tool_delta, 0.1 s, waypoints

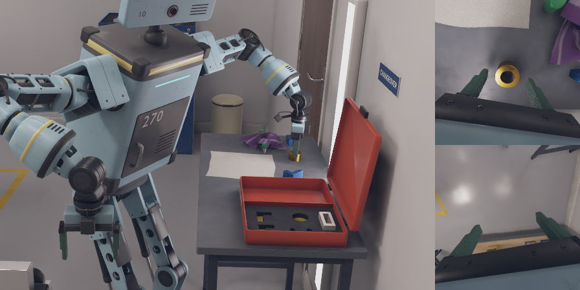R -276 770 1224, -1 100 0, 100 1 10, 110. L 348 848 2155, 0 100 0, 20 1 98, 76. Base. Camera 887, 1 36 93, 100 -4 0

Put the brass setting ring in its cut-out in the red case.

R500500499500500499500 L500500513500500500500 B500500500
